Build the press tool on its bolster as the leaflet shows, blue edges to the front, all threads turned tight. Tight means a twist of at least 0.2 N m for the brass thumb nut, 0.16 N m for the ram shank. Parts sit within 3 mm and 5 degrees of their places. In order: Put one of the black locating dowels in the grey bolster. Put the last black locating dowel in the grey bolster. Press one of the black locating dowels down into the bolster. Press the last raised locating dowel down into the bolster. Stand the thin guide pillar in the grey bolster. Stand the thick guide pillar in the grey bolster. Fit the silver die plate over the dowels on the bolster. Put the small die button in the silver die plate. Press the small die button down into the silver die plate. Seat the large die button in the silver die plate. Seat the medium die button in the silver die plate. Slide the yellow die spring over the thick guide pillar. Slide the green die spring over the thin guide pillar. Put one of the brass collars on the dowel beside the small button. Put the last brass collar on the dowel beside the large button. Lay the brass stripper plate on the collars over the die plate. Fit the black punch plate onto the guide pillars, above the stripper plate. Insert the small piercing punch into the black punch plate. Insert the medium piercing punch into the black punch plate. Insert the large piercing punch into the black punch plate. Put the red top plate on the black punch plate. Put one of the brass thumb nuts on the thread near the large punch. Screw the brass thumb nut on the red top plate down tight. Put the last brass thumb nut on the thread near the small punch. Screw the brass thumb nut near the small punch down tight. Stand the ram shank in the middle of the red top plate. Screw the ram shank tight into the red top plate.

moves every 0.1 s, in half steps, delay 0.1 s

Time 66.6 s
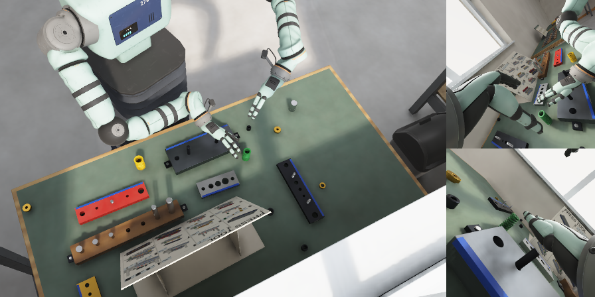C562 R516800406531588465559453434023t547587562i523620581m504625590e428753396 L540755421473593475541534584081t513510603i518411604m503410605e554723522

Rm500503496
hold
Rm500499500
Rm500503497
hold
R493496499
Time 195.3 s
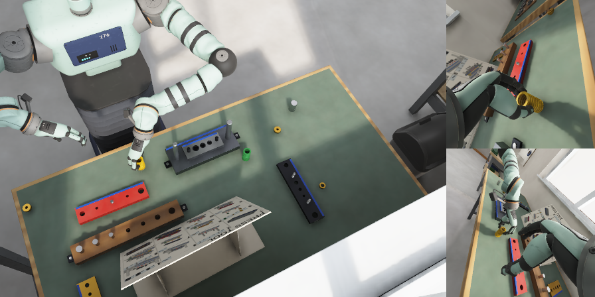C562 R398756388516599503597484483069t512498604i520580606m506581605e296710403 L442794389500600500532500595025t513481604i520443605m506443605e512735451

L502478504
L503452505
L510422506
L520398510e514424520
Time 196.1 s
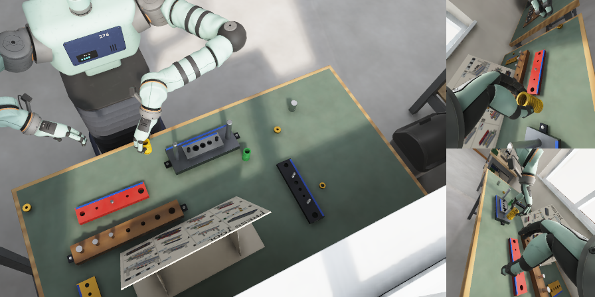C562 R398756388517599503597484483069t512498604i520580606m506581605e296710403 L453765393500600499532501595025t513481605i520444605m506443605e518716460

R570468514500508494500 L604448539
R595456520501512490500 L610462541
R608450523501512490500 L613468541
R609448524501512490500 L612468543
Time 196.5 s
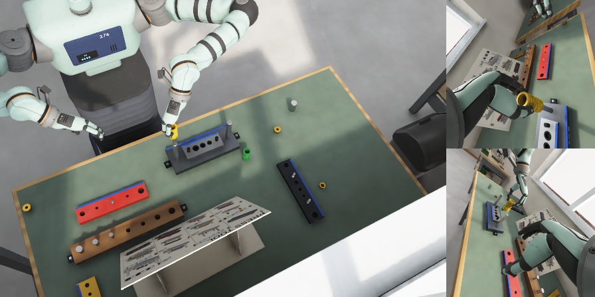C562 R412750390521598503595480477069t512498604i520580606m506581605e307711392 L473756400500600500532500595025t513481605i520444605m506443605e527711481

R609448524499514489500 L612470543
R608450523498514487500 L609470543
R608450523501512487500e615476476 L606470540
R605450523499512489500 L600476538
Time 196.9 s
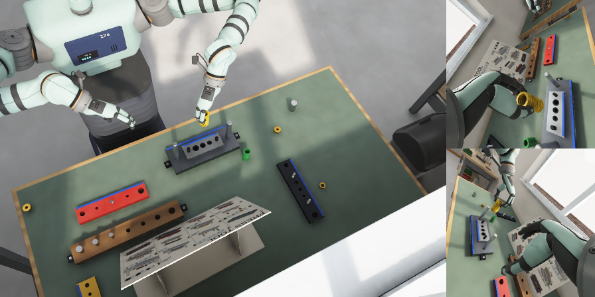C562 R440738395529596501590473467069t512498604i520580606m506581605e332708381 L501749410500600500532500595025t513481605i520444605m506443605e530711500

R595454520499512489500 L584496534
R579462516498510490500 L563518526
R553472512498508493500 L538538515
R529482507500504494500 L516546506
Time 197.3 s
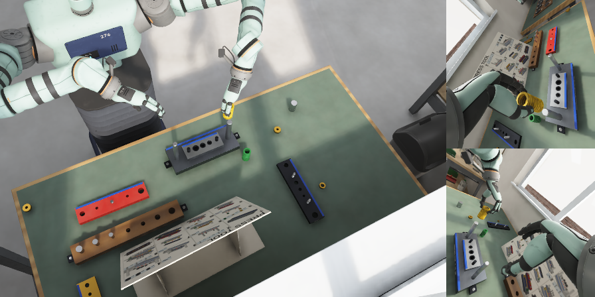C562 R461729399535594498586467460069t512498604i520580606m506581605e355702380 L518751417500600500532500595025t513481605i520444605m506443605e530711511

R510490501 L501538501
L496524502
L496510502
L496500502
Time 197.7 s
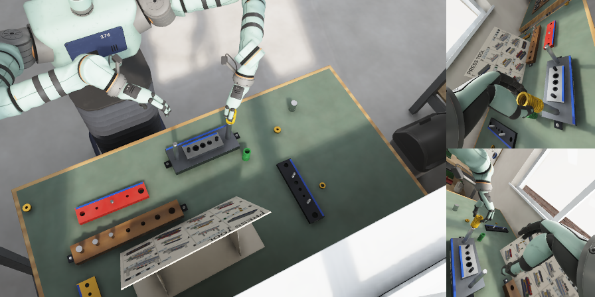C562 R464728400537593498585466459069t512498604i520580606m506581605e359701381 L520759417500600500532500595025t513481605i520444605m506443605e530713512

Lm499508497
hold
hold
hold
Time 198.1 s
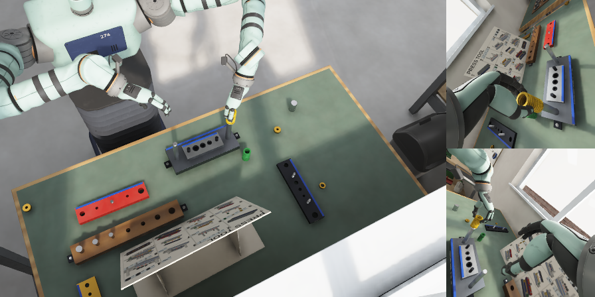C562 R464728400537593498585466459069t512498604i520580606m506581605e359701381 L520759417500600500532500595025t513481605i520444605m505444605e530713512

L494496500
R493496499 L493496499
hold
R494498500
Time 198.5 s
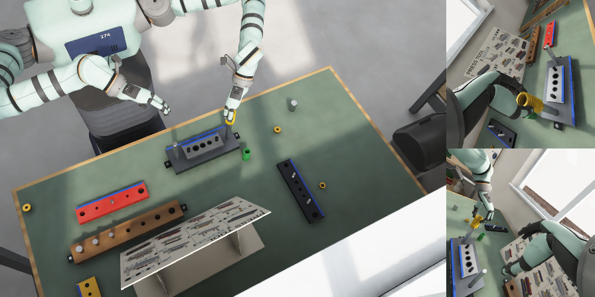C562 R463728399537593498585466459069t512498604i520580606m506581605e359701381 L519759417500600500532500595025t513481605i520444605m505444605e530713511

L496494502
R496496502
hold
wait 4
L497498500500500497500
